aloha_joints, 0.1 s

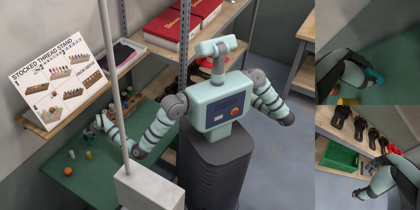R joints -38 30 -5 136 28 -61 34, 223 -299 9, 0 0 -100, 100 1 0, 55, tips 13 5 105, 18 73 105, 3 73 106. L joints -2 37 28 94 39 -90 70, 343 631 54, 0 -1 -100, -44 -90 0, 17, tips 13 -24 104, 18 -53 105, 3 -54 105. Torso joints 285. Base. Camera -938 770 1544, 64 -30 -71, -44 -90 -2
[-0.036, 0.641, 0.494, 1.635, 0.674, -1.576, 1.218, 0.21, 0.013, -0.024, 0.104, 0.018, -0.053, 0.105, 0.003, -0.054, 0.105, -0.663, 0.518, -0.095, 2.378, 0.491, -1.073, 0.597, 0.69, 0.013, 0.005, 0.105, 0.018, 0.073, 0.105, 0.003, 0.073, 0.106, 0.285, 0.000, 0.000, 0.000]

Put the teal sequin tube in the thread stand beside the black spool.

[-0.032, 0.647, 0.514, 1.668, 0.705, -1.631, 1.228, 0.03, 0.014, -0.034, 0.101, 0.018, -0.046, 0.103, 0.004, -0.050, 0.104, -0.663, 0.519, -0.095, 2.378, 0.491, -1.073, 0.596, 0.69, 0.013, 0.005, 0.105, 0.018, 0.074, 0.105, 0.003, 0.074, 0.106, 0.285, 0.000, 0.000, 0.000]
